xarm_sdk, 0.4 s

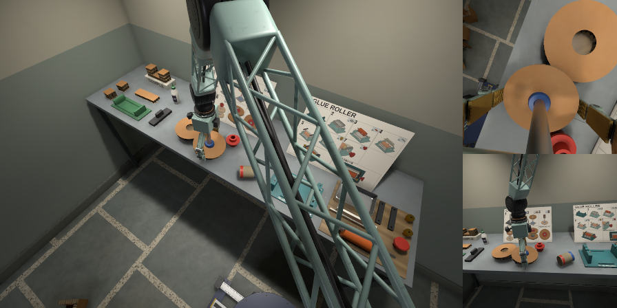R 551 721 19, 0 0 -100, 97 26 0, 176. Base. Camera 42 251 864, 50 33 -80, 55 -84 0
arm.set_servo_cartesian([550.6, 721.4, 18.7, 179.9, -0.1, 104.9])
arm.set_gripper_position(849)
base.move(0.0, 0.0, 0.0)

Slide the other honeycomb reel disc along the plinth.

arm.set_servo_cartesian([551.2, 724.2, 41.8, 179.9, -0.1, 104.4])
base.move(0.0, -0.2, 0.0)
